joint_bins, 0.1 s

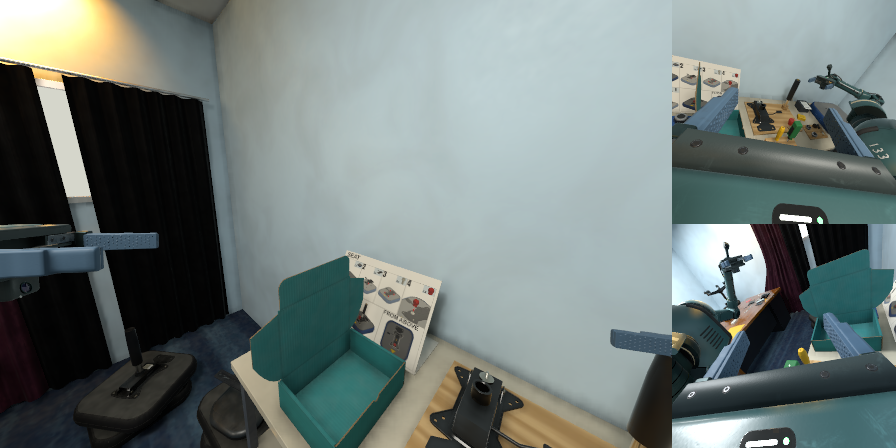R joints 81 124 -80 118 2 70 -78, 280 -360 422, 43 90 -7, 88 -44 -19, 96. L joints 43 53 7 116 -53 71 -11, 376 207 531, 25 -97 -7, -96 -25 15, 110. Torso joints 433. Base. Head -5 13. Camera 122 -8 613, 97 -8 -23, -9 -100 0

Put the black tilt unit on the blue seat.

126 126 129 126 123 129 127 223 128 128 128 128 128 128 128 255 128 128 128 128 128 128
